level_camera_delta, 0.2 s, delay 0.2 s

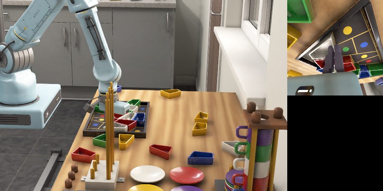R -115 645 1556, 2 100 -1, -86 2 51, 3. Base. Camera 678, 0 33 95, 100 -1 0

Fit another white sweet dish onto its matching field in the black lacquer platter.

R500501500500500500515
